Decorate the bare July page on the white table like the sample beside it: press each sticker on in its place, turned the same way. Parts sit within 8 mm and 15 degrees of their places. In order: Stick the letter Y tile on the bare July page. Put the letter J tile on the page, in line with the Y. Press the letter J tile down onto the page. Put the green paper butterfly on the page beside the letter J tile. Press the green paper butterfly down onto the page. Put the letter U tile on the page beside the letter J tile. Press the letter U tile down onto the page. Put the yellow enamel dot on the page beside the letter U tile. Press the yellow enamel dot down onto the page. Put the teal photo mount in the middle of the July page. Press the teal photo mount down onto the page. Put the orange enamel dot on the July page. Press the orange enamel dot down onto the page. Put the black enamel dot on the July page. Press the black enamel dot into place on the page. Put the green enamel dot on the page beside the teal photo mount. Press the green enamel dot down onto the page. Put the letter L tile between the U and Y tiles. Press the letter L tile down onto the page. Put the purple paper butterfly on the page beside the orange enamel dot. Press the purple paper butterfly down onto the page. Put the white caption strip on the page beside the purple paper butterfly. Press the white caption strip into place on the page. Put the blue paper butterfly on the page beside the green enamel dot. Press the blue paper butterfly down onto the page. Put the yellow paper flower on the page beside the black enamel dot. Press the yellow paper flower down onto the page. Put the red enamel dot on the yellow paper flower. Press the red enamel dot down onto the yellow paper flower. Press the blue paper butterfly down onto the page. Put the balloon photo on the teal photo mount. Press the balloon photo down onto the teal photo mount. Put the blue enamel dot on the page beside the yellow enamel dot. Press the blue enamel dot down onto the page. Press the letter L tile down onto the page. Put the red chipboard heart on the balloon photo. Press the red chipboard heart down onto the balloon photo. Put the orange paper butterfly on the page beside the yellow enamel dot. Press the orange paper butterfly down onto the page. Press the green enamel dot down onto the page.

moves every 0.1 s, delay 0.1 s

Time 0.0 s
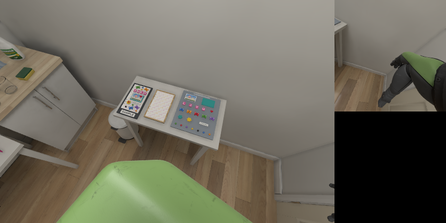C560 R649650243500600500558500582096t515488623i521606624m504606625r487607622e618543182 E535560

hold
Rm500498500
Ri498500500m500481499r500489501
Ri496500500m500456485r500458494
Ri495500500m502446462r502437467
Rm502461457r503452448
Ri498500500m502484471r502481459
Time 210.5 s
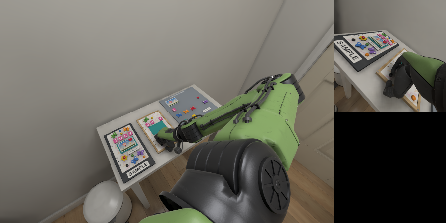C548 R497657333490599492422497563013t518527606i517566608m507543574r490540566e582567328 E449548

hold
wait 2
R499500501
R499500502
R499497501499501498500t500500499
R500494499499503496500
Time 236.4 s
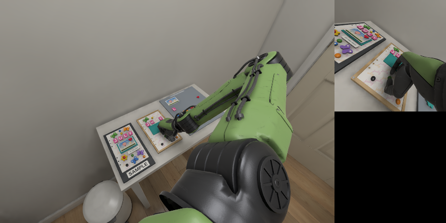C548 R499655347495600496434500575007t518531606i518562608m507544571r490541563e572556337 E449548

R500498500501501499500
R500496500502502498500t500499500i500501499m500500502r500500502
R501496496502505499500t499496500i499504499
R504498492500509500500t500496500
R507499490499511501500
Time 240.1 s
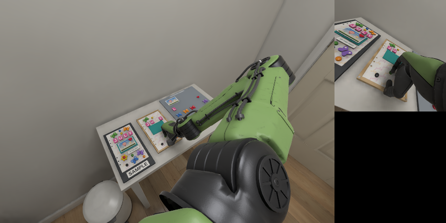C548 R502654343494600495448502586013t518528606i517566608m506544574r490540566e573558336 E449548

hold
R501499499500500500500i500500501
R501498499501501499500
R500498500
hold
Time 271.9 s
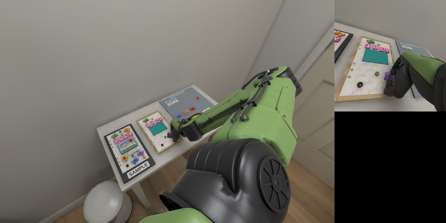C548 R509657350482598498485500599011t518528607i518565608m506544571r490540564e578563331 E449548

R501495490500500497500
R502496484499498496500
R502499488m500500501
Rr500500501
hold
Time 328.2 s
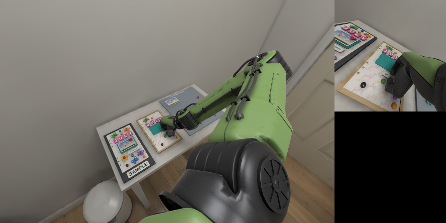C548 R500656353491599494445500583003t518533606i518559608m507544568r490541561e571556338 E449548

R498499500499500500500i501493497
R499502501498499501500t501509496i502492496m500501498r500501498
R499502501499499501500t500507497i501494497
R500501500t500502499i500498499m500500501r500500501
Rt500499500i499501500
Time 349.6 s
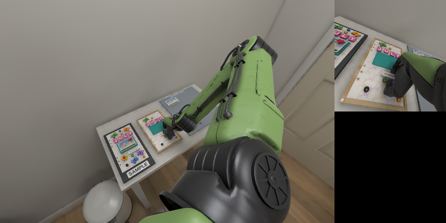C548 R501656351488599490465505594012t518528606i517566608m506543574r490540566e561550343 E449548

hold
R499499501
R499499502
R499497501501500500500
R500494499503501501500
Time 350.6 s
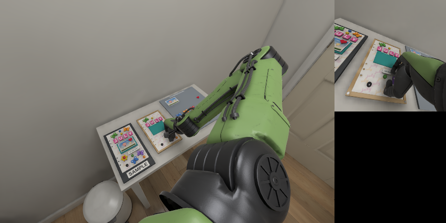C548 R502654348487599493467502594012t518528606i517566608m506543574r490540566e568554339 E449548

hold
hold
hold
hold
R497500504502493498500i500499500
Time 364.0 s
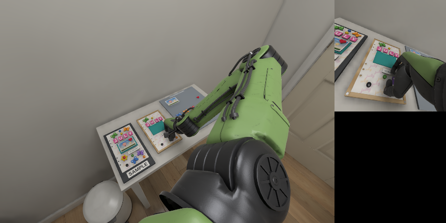C548 R503654348488599494467502594011t518528606i517566608m506543574r490541566e568554340 E449548

hold
hold
R497500504501493499500i500499499
R494500508503487498500t500503499i501497498m500500499r500500499
R493500509503484498500t499500500i500499500m500501500r500499500
R493501508503485498500t500502500i500498500m500500499r500500499
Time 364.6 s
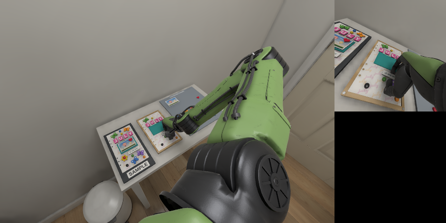C548 R501655351491599495453500588009t518530606i518564607m506543574r490540566e569554339 E449548

R495503505500490500500t500500501i500500501m500500501r500500501
R498506502497495503500
R500505501497497503500
R501503500498498502500
Rr500500499
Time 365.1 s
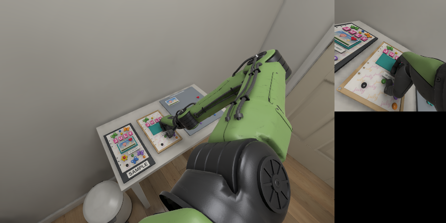C548 R499656353489599492443501582009t518530607i518564607m506543575r490540567e571556338 E449548

Ri499501501
hold
Rt500504499i500497501
Rt500505500i500496501
hold
Ri500496501
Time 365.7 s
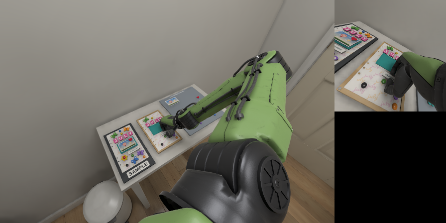C548 R499656353489599491443501582004t518534606i518562607m506543575r490540566e571556338 E449548

Rt500501500i500496501
Rt500498499i500499500m500500499
Rt500501498i500498499m500500498r500500499
Rm500500497r500500497
Rt500503499i500496499m500500497
Rm500500497r500500497
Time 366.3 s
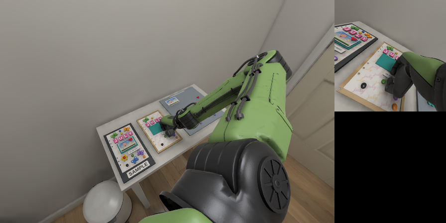C548 R499656353489599491443501582003t518534606i518560607m507543572r490540564e571556338 E449548

Ri501496499m500500497
R501497499502502498500t501504498i501495498m500500497r500501498
R500494499504503497500t501505498m500500497r500501498
Rt501506497i501494498m500500497r500501497
Rt500504498i500496499m500500497
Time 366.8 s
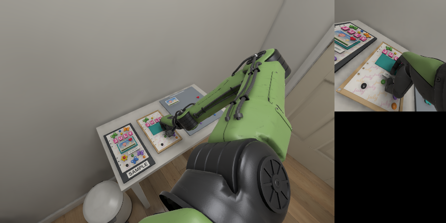C548 R500655353491599495445499583003t518534606i519560607m507543567r490542560e570555338 E449548

R500501501499500500500i500497499m500501498r500501498
R500502501499499501500t500503499i500498499
Rt500501500i500499500m500500501r500500501
Rt500499500i500501500
Rt500497501i500502500
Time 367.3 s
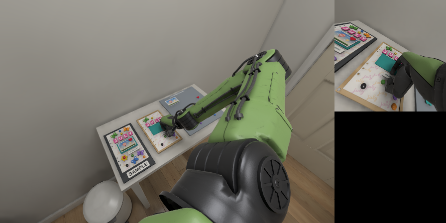C548 R500655353490599494444500583003t517533606i518560608m507544566r490542559e571555338 E449548

Rt500496500i500503499
Ri500503500m500499504r500499503
Rm500500506r500499505
Rm500500506r500499505
hold
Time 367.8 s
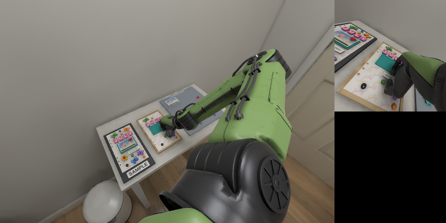C548 R500655353490599494444500583009t517530606i518563607m507543572r490541564e571555338 E449548

R500499499500501499500i499501500m500500502r500499502
R501497499501502498500t500498500i499503500
R502497496500508500500r500500501
R505497492499514501500m500500501
R507498490498515502500
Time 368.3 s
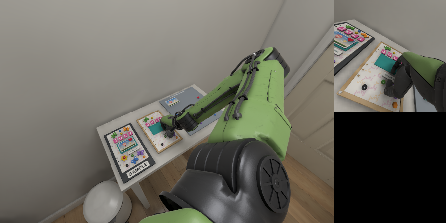C548 R501654351490599495454500589012t517528606i517566608m507543574r490540566e569554339 E449548

R506499491497514502500
R504501495497509501500
hold
R500501500
hold
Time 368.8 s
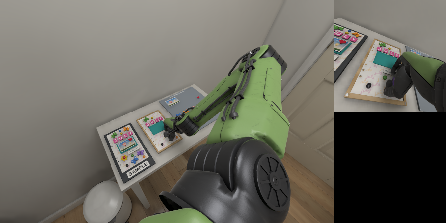C548 R502654349487599493467502594012t517528606i517566608m507543574r490540566e568553340 E449548

hold
hold
R500501500
R501502501499500500500
R501503501
R500503500498499499500
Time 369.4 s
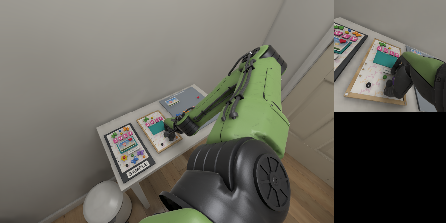C548 R503655349487599492466503594012t517528606i517566608m507543574r490540566e567553340 E449548

hold
hold
hold
R500500500500500500500i500500502
R500499500
R500500500
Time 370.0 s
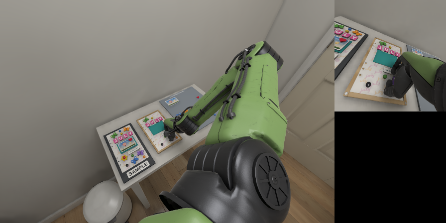C548 R502655349488599491466504594012t517528606i518565607m507543574r490540566e565552341 E449548

R500502499499500500500
hold
hold
R500500499500500500500i499501502
R500499499501500500500
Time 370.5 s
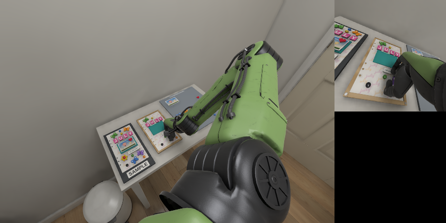C548 R502655349488599491466504594012t517528606i517566608m507543574r490540566e565552341 E449548

R500499500
Ri500501501
R500501500499500500500
R500503500498499500500i500501500
hold
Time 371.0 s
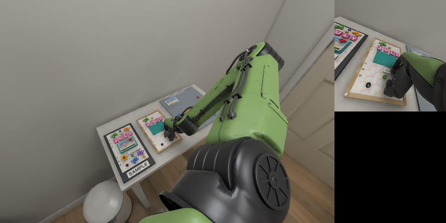C548 R502655349488599491466504594012t517528606i517566608m507543574r490540566e565552341 E449548

hold
R501500499500500500500
R501498499501501500500i499502502
hold
R500500500
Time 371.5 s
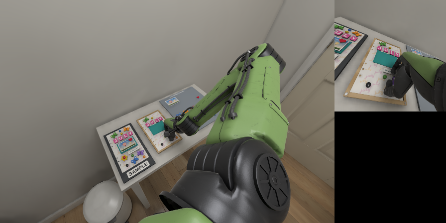C548 R503655349488599492466503594012t517528606i517567609m507543574r490540566e566553340 E449548

R500502500499499500500
R500503500498499499500i500500499
hold
R500502500499500500500
R500500499500500501500i500500502
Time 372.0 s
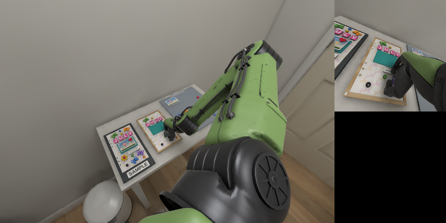C548 R503656349488599491466505594012t517528606i518566606m507543574r490540566e565552342 E449548

R500498499501500500500
R500498499501500500500
R500500500
R500501500499500500500
R500503500498500499500i500500499
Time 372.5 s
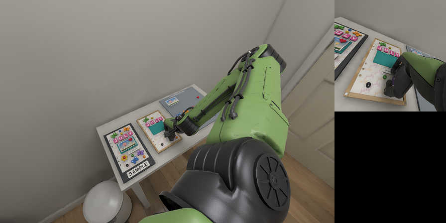C548 R503655349488599492466503594012t517528606i517566608m507543574r490540566e567553340 E449548

hold
hold
R501499499501500501500
R501496499502501501500i499500502
R500496500502501500500
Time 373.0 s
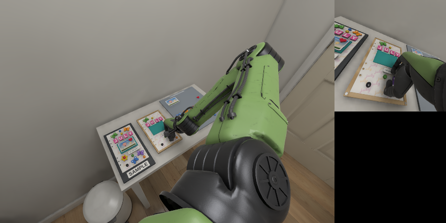C548 R502655349487599492466503594012t517528606i517566608m507543574r490540566e567553340 E449548

R499498501501500500500
R496499508
R494500515i500500499
R496503511498499500500
R498505503497499499500
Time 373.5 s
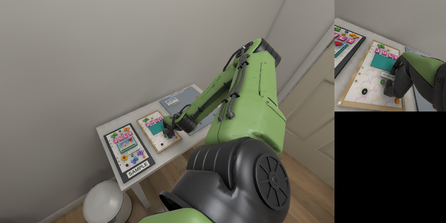C548 R501655353488599492466503594012t517528606i517566608m507543574r490540566e562550343 E449548

R500503500
R501502499499500499500
R501501498499500500500
R501500497
R501500498500499500500i500500501
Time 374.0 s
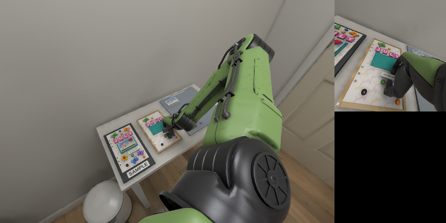C548 R501656352488599490466506594012t517528606i517566607m507543574r490540566e559549344 E449548

hold
hold
hold
R500500499
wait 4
R500501499
hold
hold
hold
R500500499
hold
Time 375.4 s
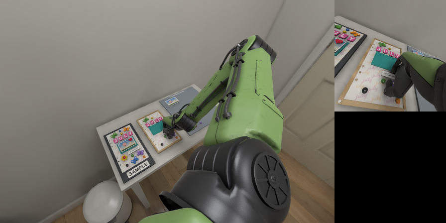C548 R501656352489599490465505593012t517528606i517566608m507543574r490540566e560549344 E449548

hold
hold
R501501499
hold
hold
R500500499i499499501
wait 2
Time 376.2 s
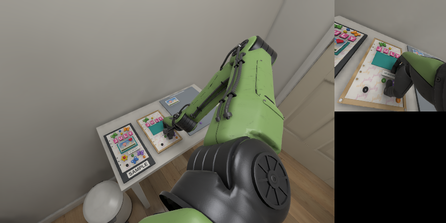C548 R501656352489599490465505593012t517528606i517567609m507543574r490540566e560549344 E449548

R501501499i500499500
hold
hold
R501501498i500498499
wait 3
R500500500i500497499
R500499502
